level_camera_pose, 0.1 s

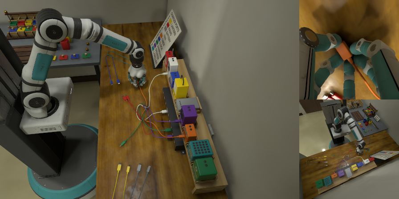R -64 891 845, -1 100 2, 36 2 -93, 26, tips 0 -32 146, 15 -4 147, 9 13 147, -9 13 147, -16 -5 147. Base. Camera 906, 1 78 63, 100 -1 0
R484723461499600502536502407026t500500500i500500500m500500500r500500500l500500500 B500500500

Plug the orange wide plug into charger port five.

R484723461499600502536502407023t500502500i498500500m499498499r501498499l502501500
